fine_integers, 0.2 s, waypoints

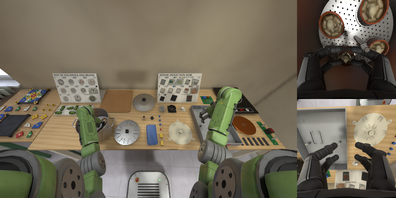R 455 -412 202, 0 0 -100, 0 100 0, 43, tips 18 -30 146, 18 30 146, -18 30 146, -18 -30 146. L 439 398 65, 2 7 -100, 94 -35 -1, 17, tips 18 16 130, 18 -16 130, -18 -17 131, -18 18 131. Base. Head 0 49. Camera 111 0 826, 65 0 -76, 0 -100 0
45511,-41150,20236,-1,31412,8,4322,1842,-2971,14630,1842,2952,14639,-1843,2952,14639,-1842,-2962,14644,43944,39831,6529,-25468,-17610,-818,1671,1815,1637,13027,1842,-1634,13040,-1842,-1698,13080,-1842,1792,13091,0,0,0,9,8608

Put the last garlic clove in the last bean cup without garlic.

45495,-41136,20245,-1,31414,-3,4360,1842,-2994,14635,1842,3044,14618,-1842,3045,14618,-1842,-2953,14626,44236,39919,7103,-26426,-16066,-821,3019,1814,2302,13025,1842,-2325,13041,-1842,-2336,13088,-1842,2352,13068,8,16,0,-21,8605
